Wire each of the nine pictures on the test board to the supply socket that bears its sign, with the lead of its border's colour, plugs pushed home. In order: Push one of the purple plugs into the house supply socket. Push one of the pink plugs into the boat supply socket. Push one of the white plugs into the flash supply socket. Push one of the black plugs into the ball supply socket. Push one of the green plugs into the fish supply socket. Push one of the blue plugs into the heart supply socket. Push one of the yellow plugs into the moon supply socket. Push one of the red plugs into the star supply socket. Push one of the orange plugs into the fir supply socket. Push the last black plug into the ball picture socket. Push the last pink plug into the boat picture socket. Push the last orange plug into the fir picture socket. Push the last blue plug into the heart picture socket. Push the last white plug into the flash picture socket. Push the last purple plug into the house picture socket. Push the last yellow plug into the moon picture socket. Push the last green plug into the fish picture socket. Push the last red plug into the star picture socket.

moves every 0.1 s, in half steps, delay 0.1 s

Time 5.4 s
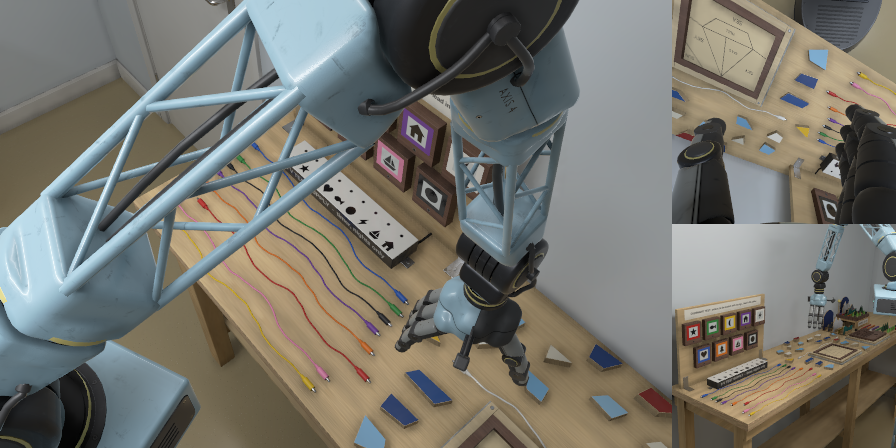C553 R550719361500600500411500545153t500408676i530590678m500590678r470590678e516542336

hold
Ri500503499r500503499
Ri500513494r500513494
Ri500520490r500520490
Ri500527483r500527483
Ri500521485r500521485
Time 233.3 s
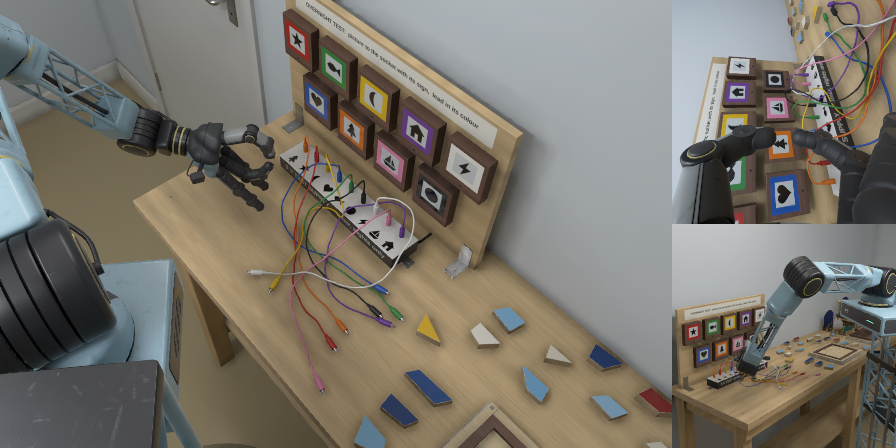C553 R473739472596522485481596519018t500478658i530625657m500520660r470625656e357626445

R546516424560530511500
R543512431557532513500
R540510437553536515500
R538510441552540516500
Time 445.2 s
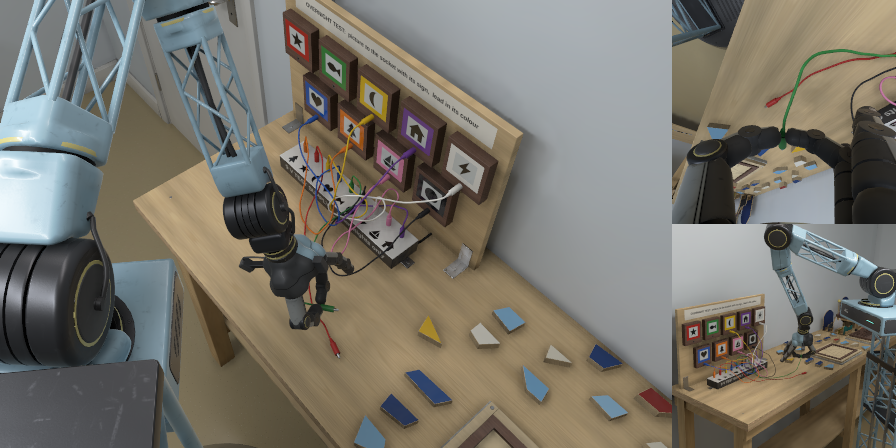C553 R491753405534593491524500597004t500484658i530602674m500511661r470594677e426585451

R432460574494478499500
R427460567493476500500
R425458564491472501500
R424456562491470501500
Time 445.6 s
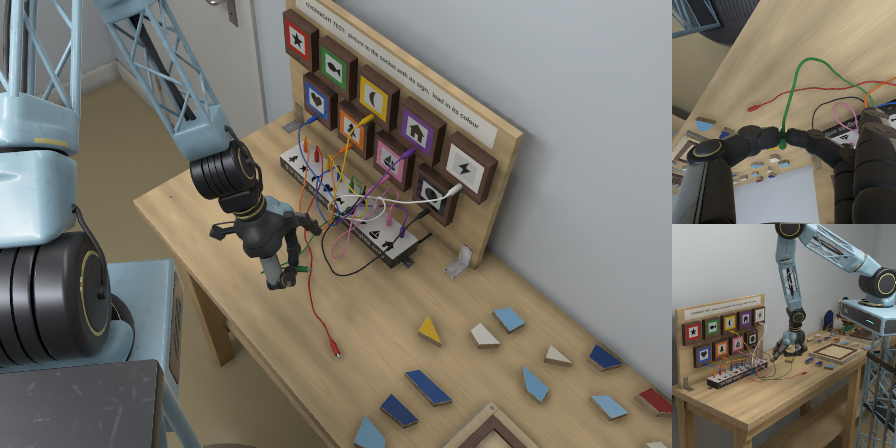C553 R475743422536593492505506600004t500484658i530607671m500511661r470594677e406573444

R423452561490466499500
R422448556489462498500m500483489r500501499
R428444555487460499500t500513492m500480487
R435444555487458499500t500514490m500477484
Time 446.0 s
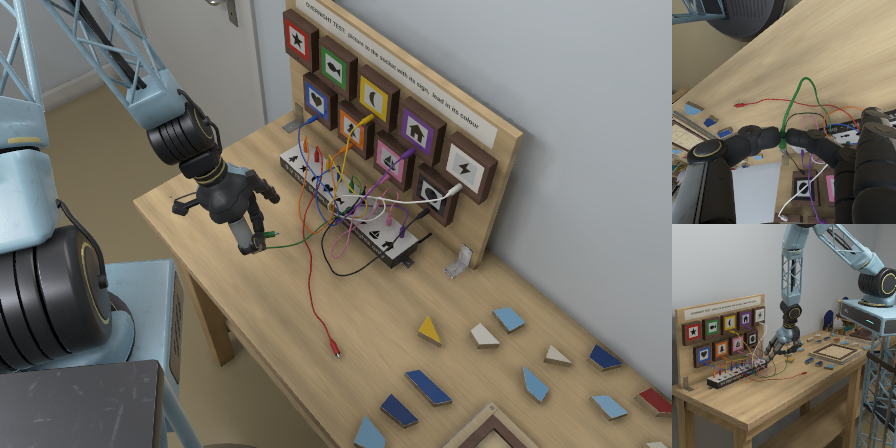C553 R459733434538592495479514597004t500484658i530607671m500511661r470594676e389562432

R454448564487460499500t500516489m500474481
R471456576487464499500t500518488m500472479
R492464589489470498500t500520486m500469476
R507472598490474499500
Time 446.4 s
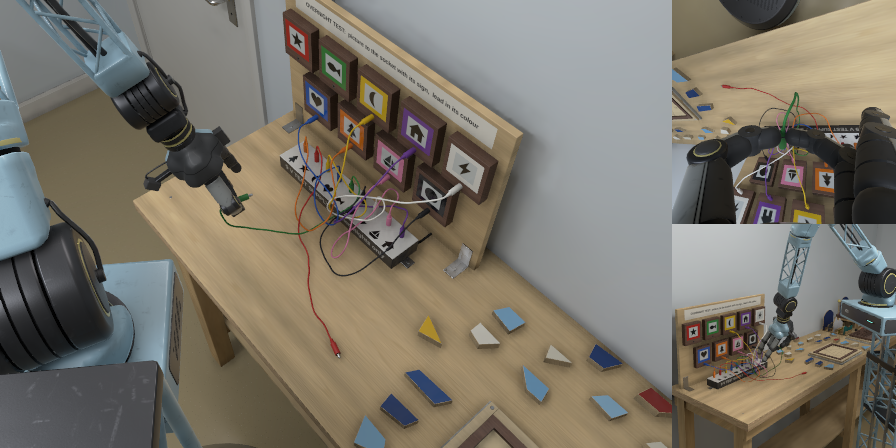C553 R453724446540592497457522588004t500484658i530607671m500511661r470595676e388553424

R518478603492476498500
R525482603493478500500
R531488602494482499500
R541490598497484499500
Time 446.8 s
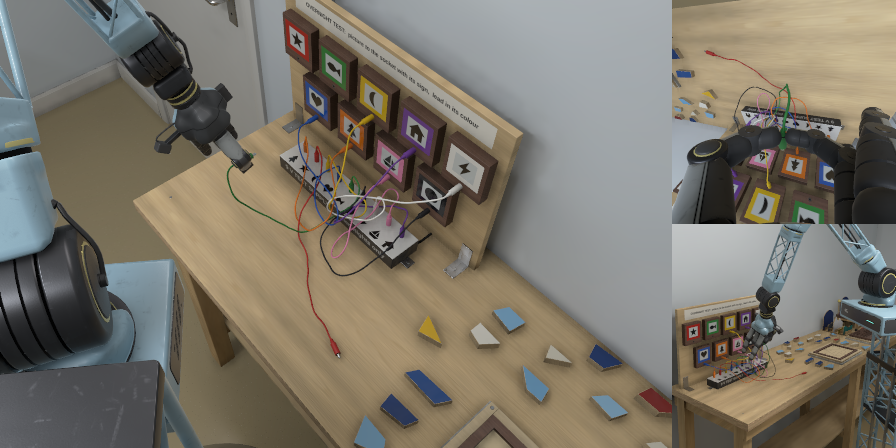C553 R456720467541591498444527578004t500485658i530607671m500512661r470595676e399553428

R550498594497486499500
R557502589497490499500
R565508584497492499500
R570510581500494500500
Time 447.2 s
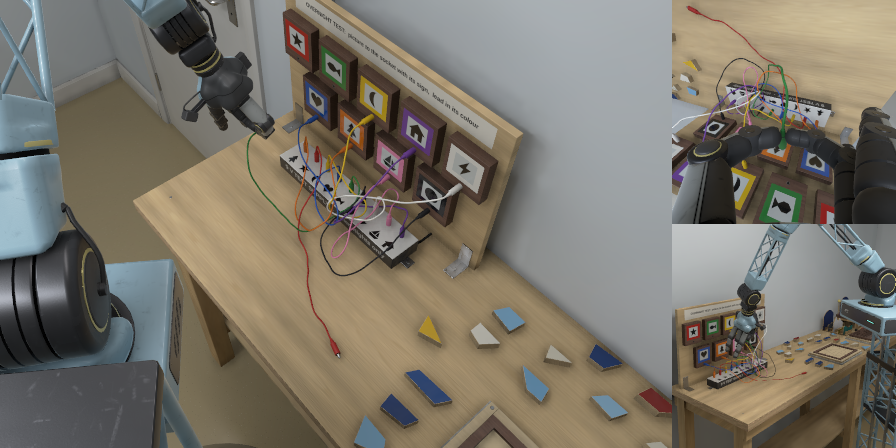C553 R468720489542591498437531571004t500485658i530607671m500512661r470595676e411559435

R575512577500494500500t500517488i500499500m500473480r500498501
R575512573t500516489m500474481
R568510563502496499500t500518488m500471479r500499500
R556508552502496499500i500496502m500472479
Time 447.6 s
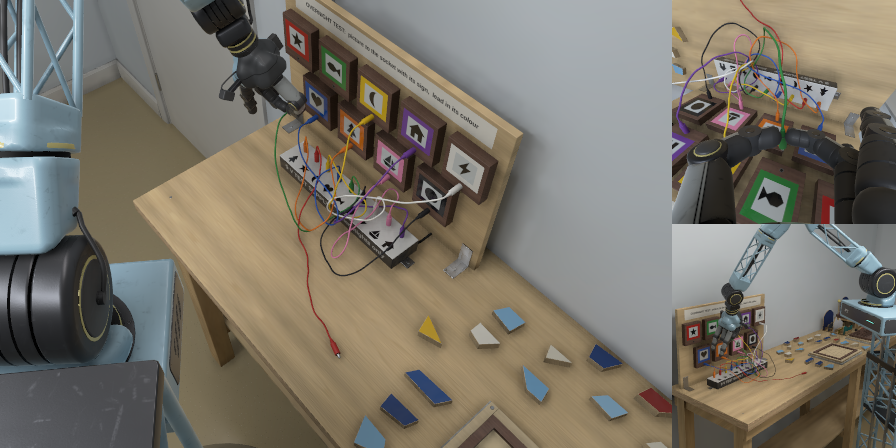C553 R482722502542591498435531570004t500485658i530606671m500512661r470593677e424567441

R539504537i500494503m500471479
R526502521t500516489i500494503m500474481
R512500511t500513491i500494503m500478485r500498501
R505498504t500510494i500493503m500483490r500497502
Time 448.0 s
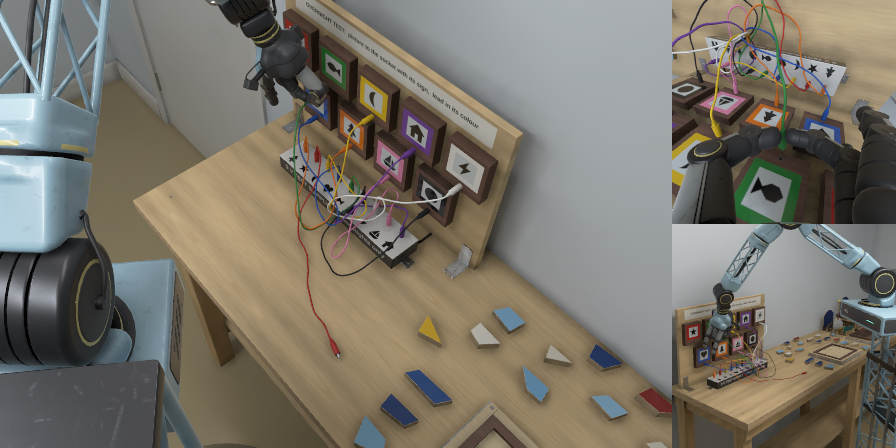C553 R490723509542591499434531569004t500485658i530599674m500512661r470593676e429570443

Rt500509494i500495502m500484490r500499501
Ri500497501r500501500
R500500500r500502499
hold
R501500502
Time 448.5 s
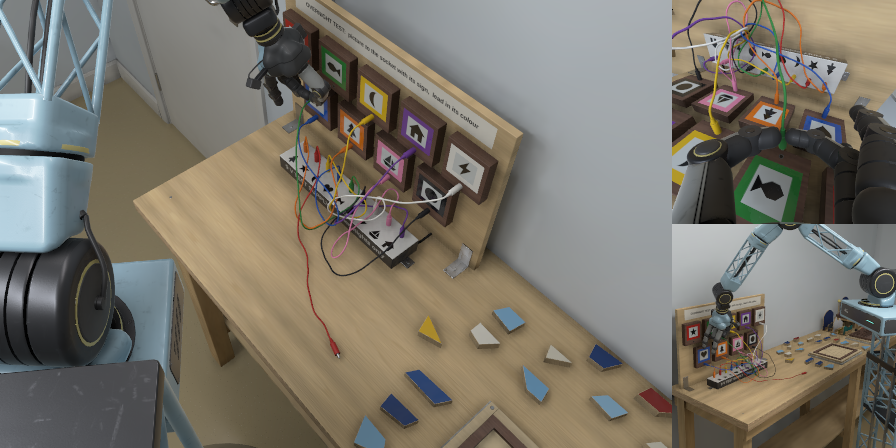C553 R490723510542591500434531569004t500485658i530594677m500512661r470593677e429570443

R506500506501504502500
R512502511501506504500
R515502516502506506500
R516502513502504503500
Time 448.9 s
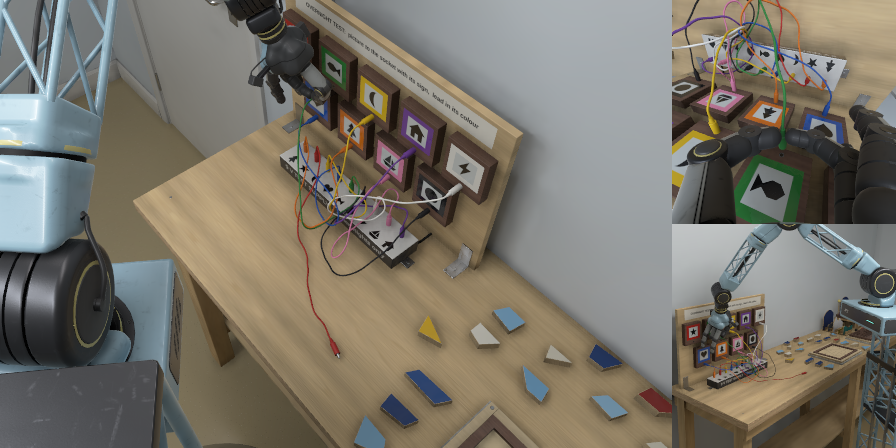C553 R492723512540592499436529571004t500485658i530594677m500512661r470593677e432572444

R514500510
R507500507
R504498507
R506500506
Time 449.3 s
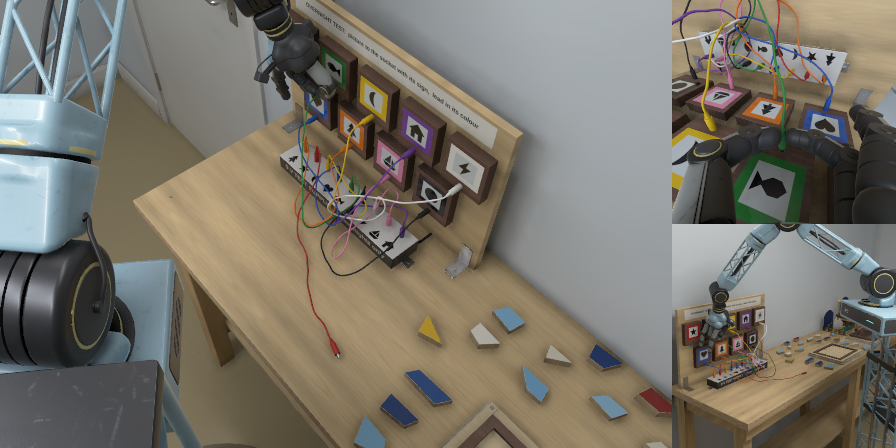C553 R494723513540592499436528572004t500485658i530594677m500512661r470593677e434573444

R506498506
R505500504
R505498504
R506500506t500510494m500482489r500501500
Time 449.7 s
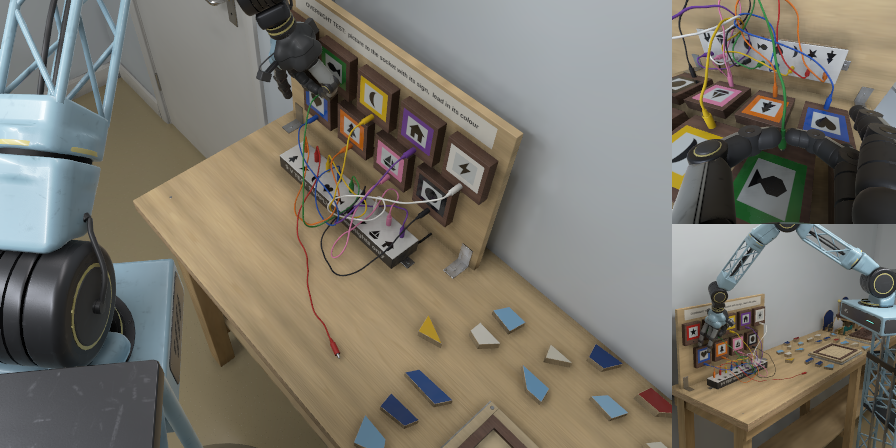C553 R495723514540592499436528572004t500485658i530594677m500511661r470593677e435573444

Rt500512492m500479486
Rt500514491m500477484
Rt500516489m500474481
Rt500518488m500471479
Rm500471478
R503498505498498501500t500515490m500475483r500499500
R502498506498494501500t500512492i500499500m500480487
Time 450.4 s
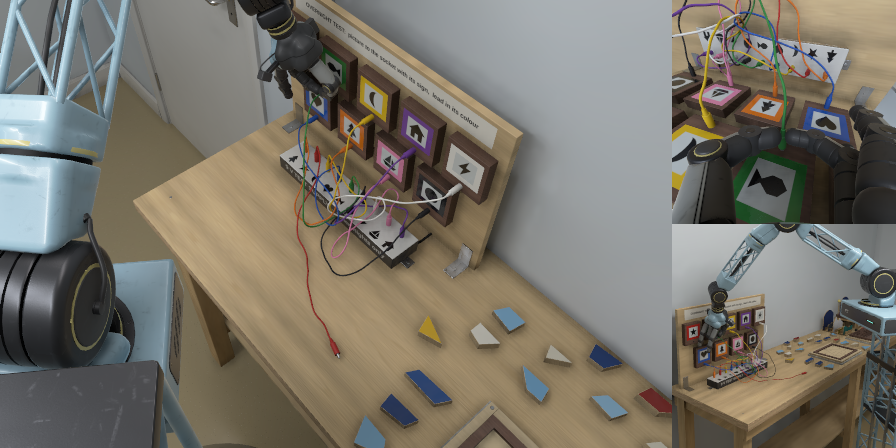C553 R495723514540592499436528571004t500485658i530594677m500511661r470594677e436573444

R500500507498492501500t500510493m500483489
R497500507497492499500t500508495m500485491
Ri500501500m500487492r500501500
R499500503498498501500t500507496m500488493
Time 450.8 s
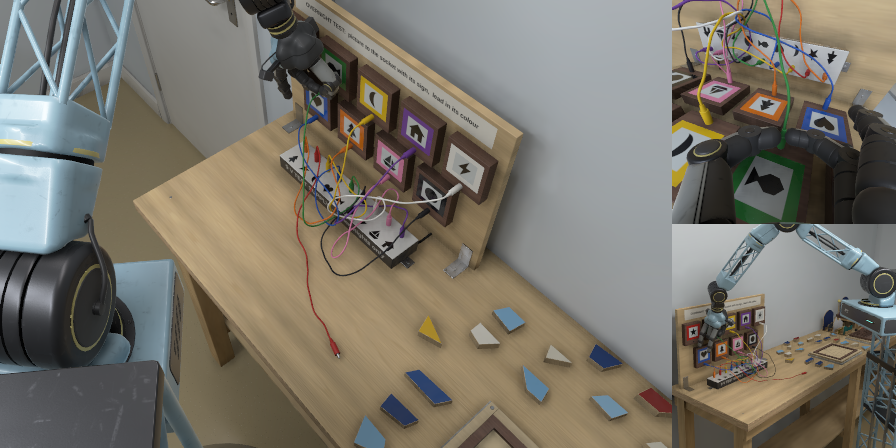C553 R495723515540592499433530568004t500484658i530593677m500511661r470594677e436574444

Rm500489494
R501500502t500506496m500490494
hold
Rm500491494
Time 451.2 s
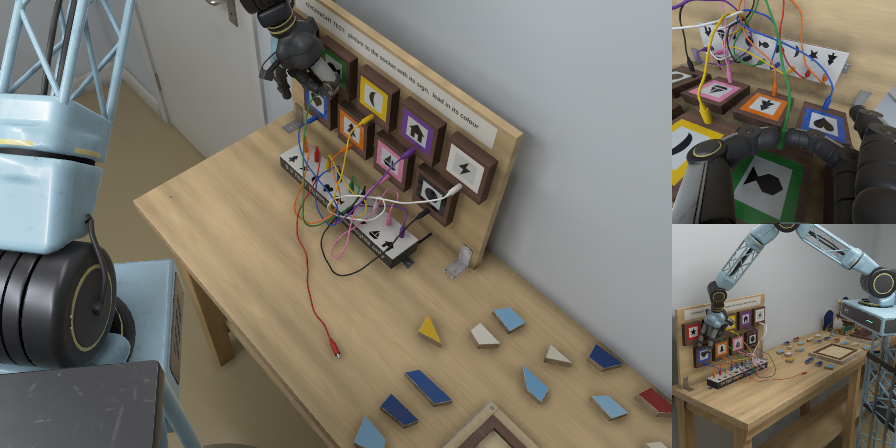C553 R495723515539592499432529568004t500484658i530594677m500511661r470594677e437574444

Rt500508495i500503499m500488492r500503498
Rt500514491i500506497m500479486r500506497
Rt500520486i500504498m500470477r500504498
Ri500500499m500470476r500501500
R501500504t500521486i500498501m500469476r500497501
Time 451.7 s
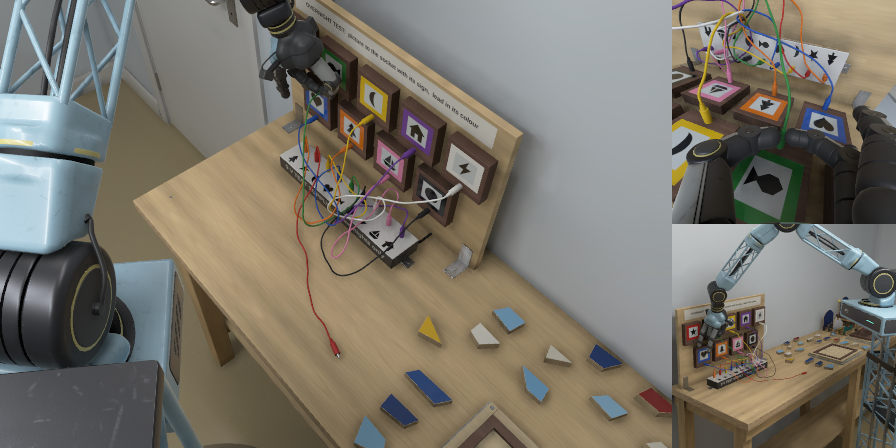C553 R495723515539592499432529568004t500484658i530598675m500511661r470599675e437574444

R504500507i500497501
R508500509i500498501r500497501
R513500513
R514502514
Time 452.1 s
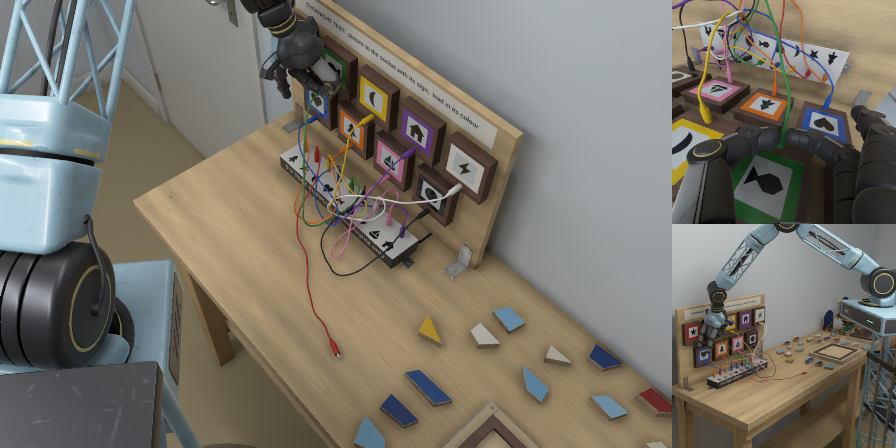C553 R495723515539592499432530568004t500484658i530595676m500511661r470595676e437574444

hold
hold
R503500505
R499498503
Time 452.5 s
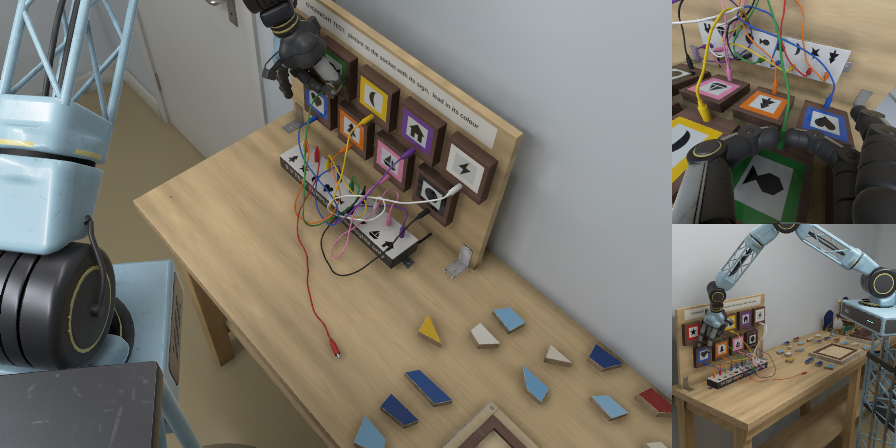C553 R496723516539592499432530567004t500484659i530595676m500511661r470596676e438574444

R498498501
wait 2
Rt500511493m500483489
Rt500500499m500499500r500499500
Rt500499500m500501500r500501500
Rt500499500r500501500
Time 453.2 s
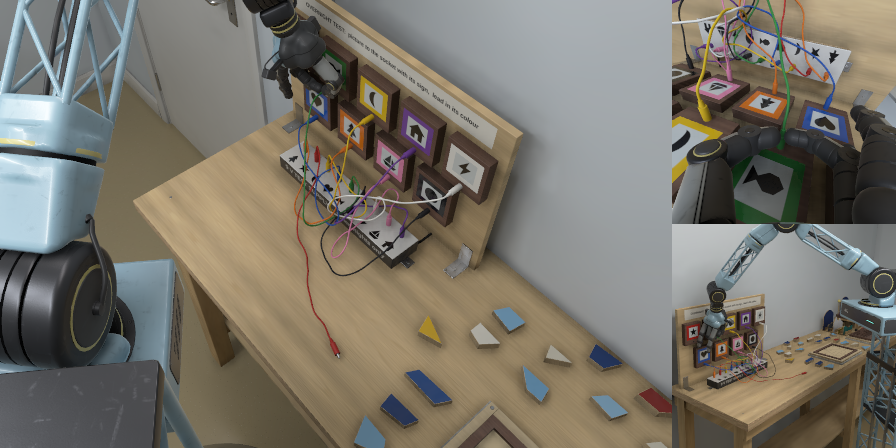C553 R496723516539592499432530567004t500483659i530595676m500510661r470595676e438574444

Rt500499500m500502500
Rt500498500m500502500
Rt500495500i500502499m500505500r500501499
Rt500493499i500514492m500508499r500514492
Rt500496499i500520489m500506499r500515491
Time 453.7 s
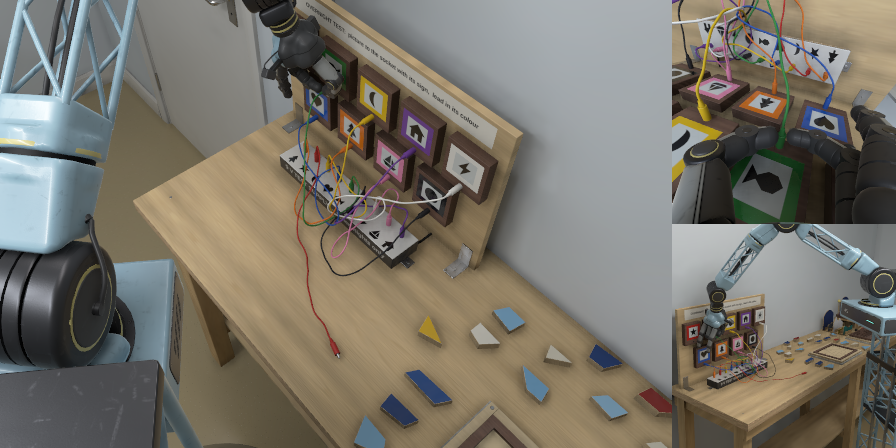C553 R496723516539592499432530567017t500478658i530603672m500517660r470603672e438574444

Rt500500499i500520488r500525483
Ri500515489r500517488
Ri500509492
Ri500506495r500504497
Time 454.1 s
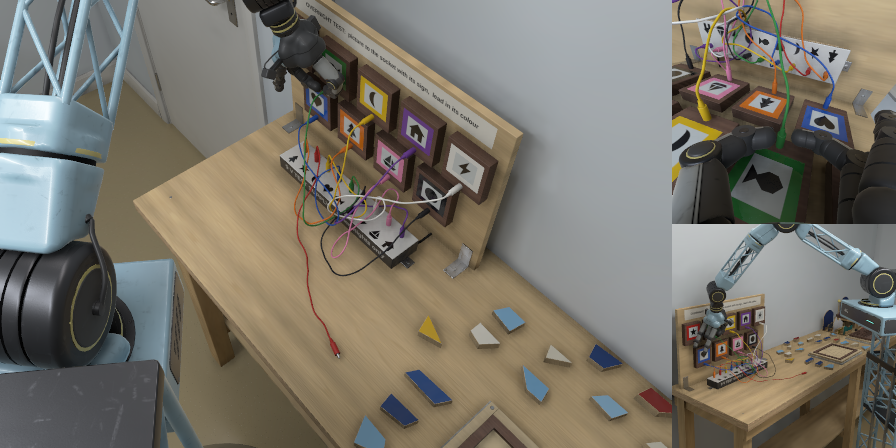C553 R496723516539592499432529567018t500478657i530621660m500519660r470622659e438574444

Rr500502498
R497498499i500502499
R496496498
R492490498
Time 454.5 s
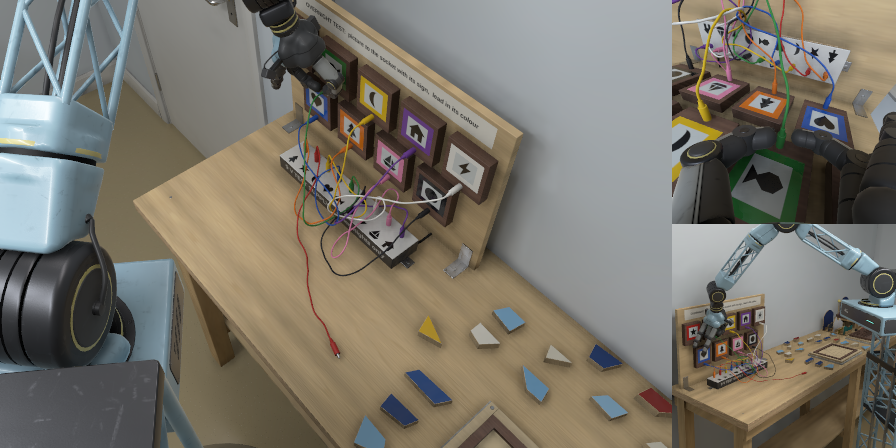C553 R495723516539592499432529567018t500479657i530625657m500519660r470624657e437574444

R488482496
R479468490
R470456479500502500500
R456452459503506501500
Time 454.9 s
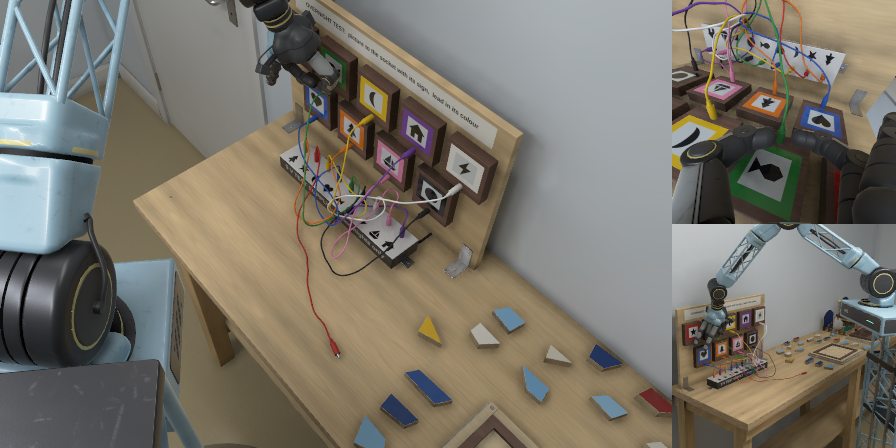C553 R490716513539592499433529568018t500479657i530625657m500519660r470624657e434568441

R446456437503512501500
R438470414503518501500
R434488397504522502500
R433502388504524502500
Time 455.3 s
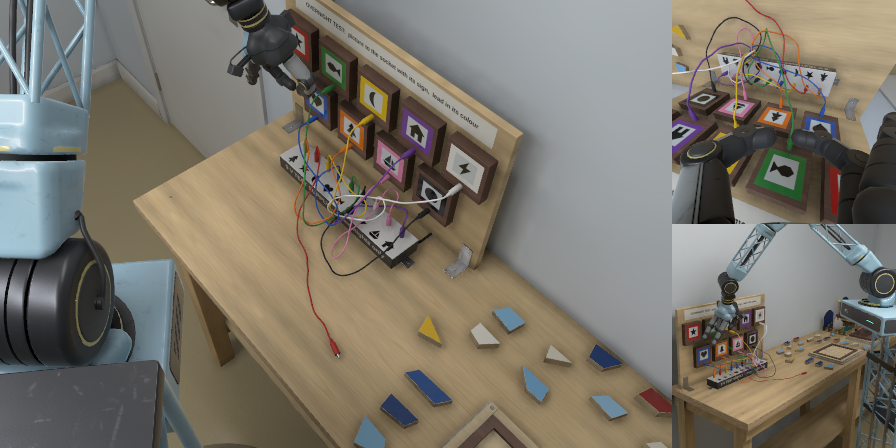C553 R479711498538592498440526576018t500479657i530625657m500519660r470624657e424556433

R437510383504526502500
R449516383505530504500
R467526381507538503500
R491538381508548502500
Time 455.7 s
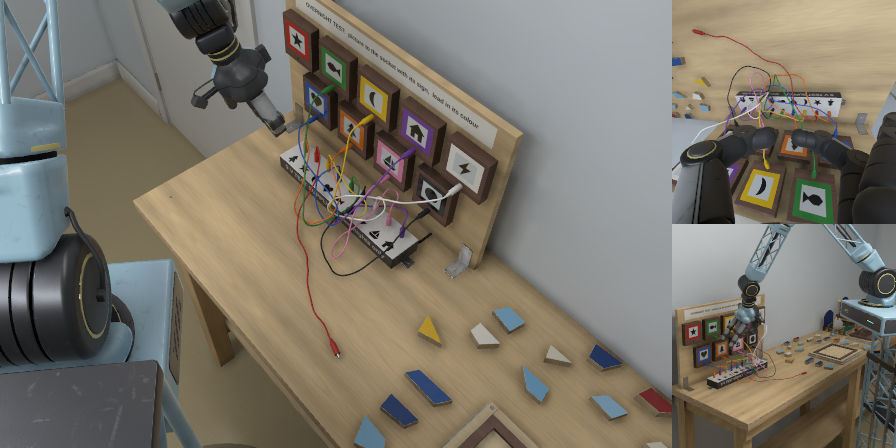C553 R469714473536593495457521588018t500479657i530625657m500519660r470624657e414549426

R511548382509556503500
R526554384511562502500
R537558382510566501500
R537558382509566499500
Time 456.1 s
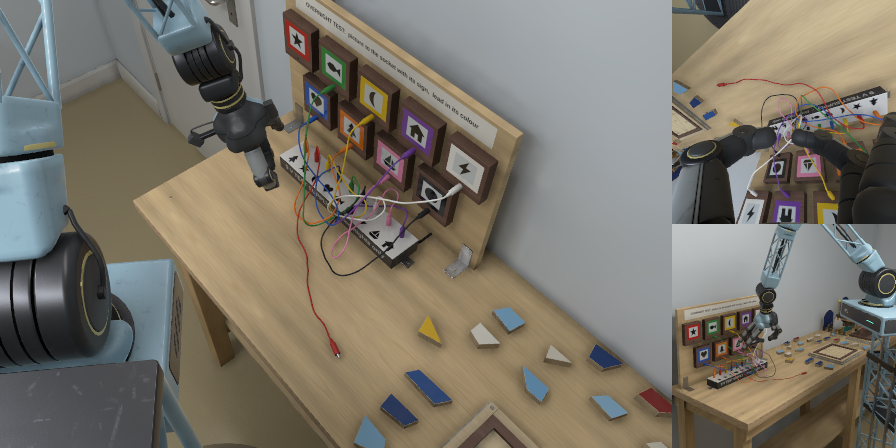C553 R474726446531594487504512599018t500479657i530625657m500519660r470624657e414553430

R535558383509566499500
R535558383509566496500
R537558382509566496500
R538558384508566494500
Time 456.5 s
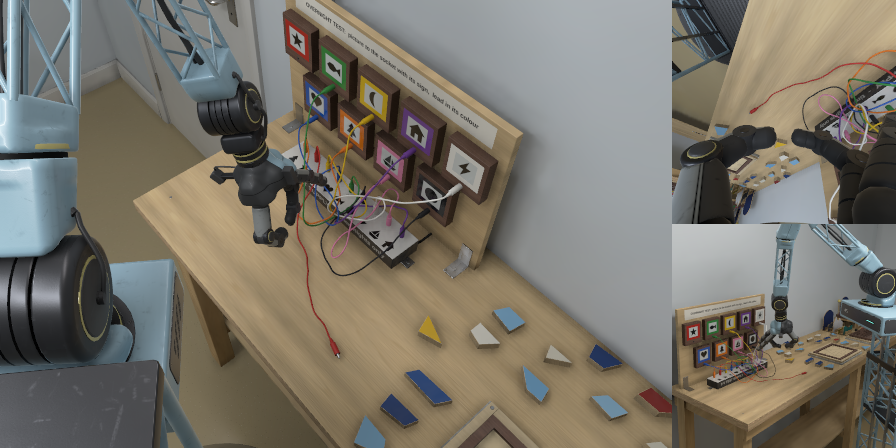C553 R480737425526595481544505590018t500479657i530625657m500519660r470624657e425561437

R539560388506564494500
R544568396504560492500
R550576409504554492500
R556582425503544493500
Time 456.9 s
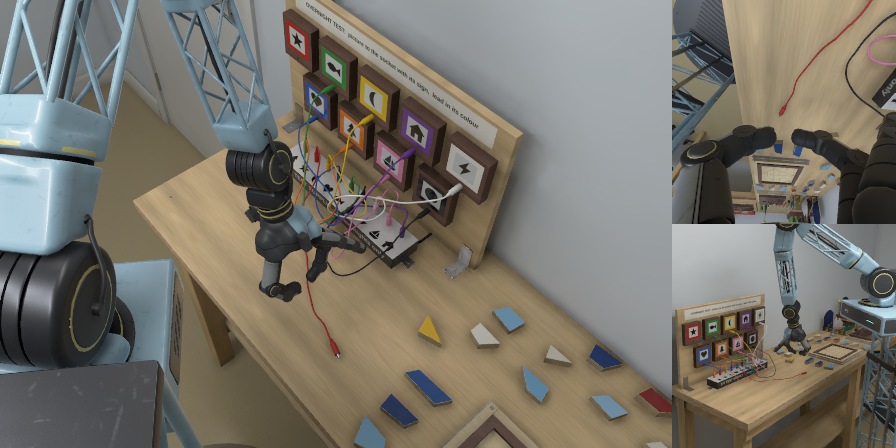C553 R489751403522594474578499563018t500479657i530625657m500519660r470624657e446575443

R557584441502536496500
R549576458502526496500
R536558471502518496500
R521536484501510497500
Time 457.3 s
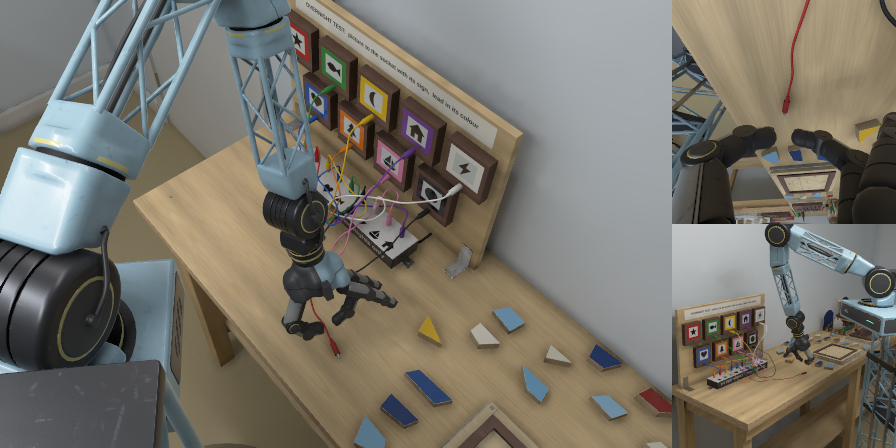C553 R499766393519594471589496545018t500479657i530625657m500519660r470624657e465591445

R508518494
R502508499
hold
hold
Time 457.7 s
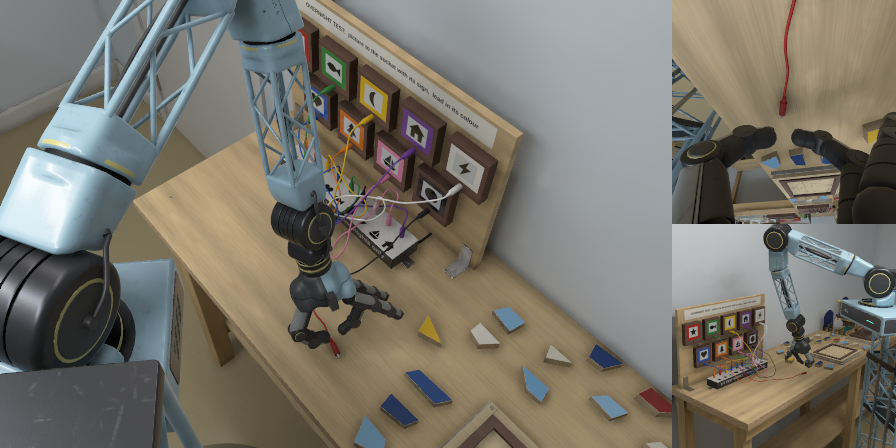C553 R500769392519594471590495543018t500479657i530625657m500519660r470624657e467594446

R500498500
hold
R499506503500502500500
R499518506500504500500
R497534509502506499500
R494548513502506499500
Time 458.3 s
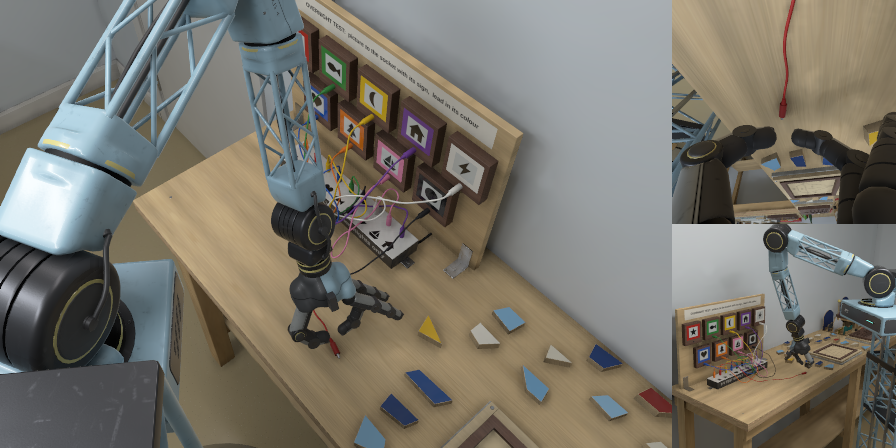C553 R500771393518594471591495542018t500479657i530625657m500519660r470624657e468598447

R496550512502506499500
R497544509500504500500
R498532504
R498522501
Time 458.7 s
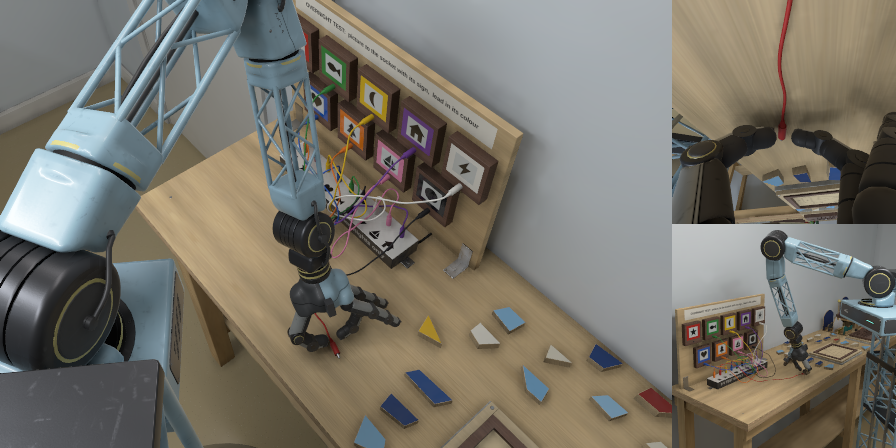C553 R499780395518594470592495538018t500479657i530625657m500519660r470624657e469607449

R500512500
hold
Rt500500501
hold
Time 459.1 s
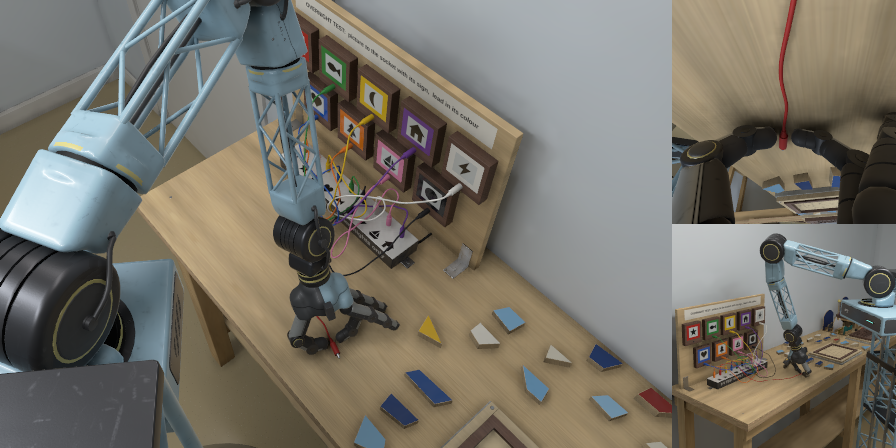C553 R499782395517594470592495538017t500479657i530625657m500519660r470624657e469608449

Rt500499502
R502502499
R503502498
Rt500499502
R502502496
hold
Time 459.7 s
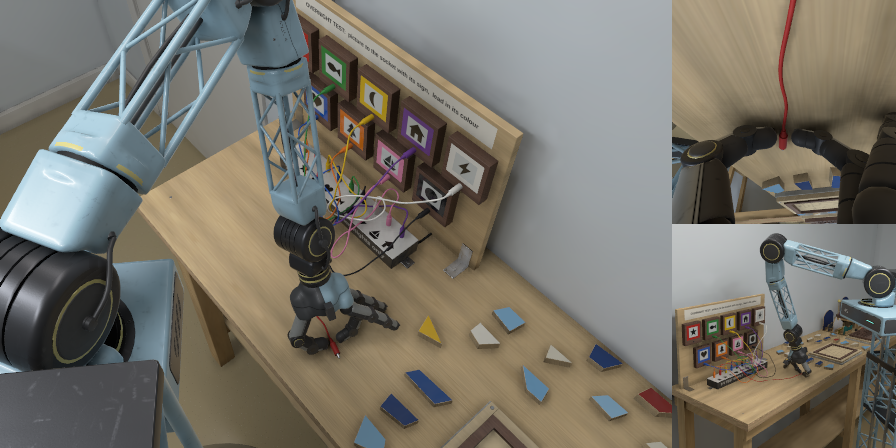C553 R499782395517594470592495538017t500479657i530625657m500519660r470624657e470608449

Rt500499503
hold
Rt500502501m500496500
Rt500504500m500495500
Rm500495500
Rt500503500m500495500
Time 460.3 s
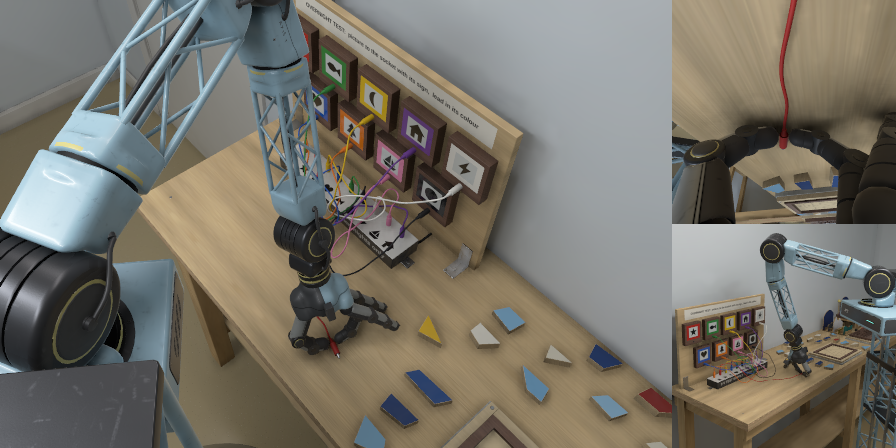C553 R499782395517594470592495538010t500482657i530625657m500515660r470624657e470608449

Rt500503501m500495500
Rt500503501m500495500
Rt500499500m500499499
Rt500501499i500498501m500495497r500498502
Ri500496503r500496504
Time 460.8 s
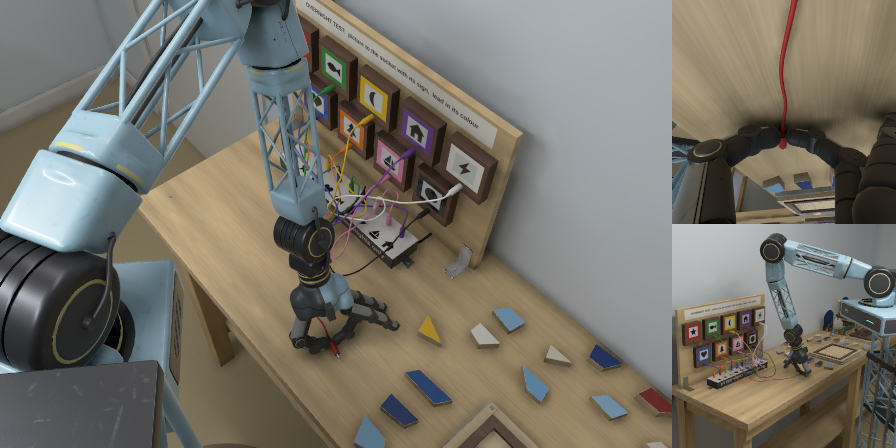C553 R499782395517594470592495538005t500484657i530624658m500512660r470624657e470608449

Rt500502499i500495504m500495497r500495504
Ri500494505m500495498r500493506
R502502499t500503499i500493505r500493506
R502498499t500504499i500492506m500494497r500493505
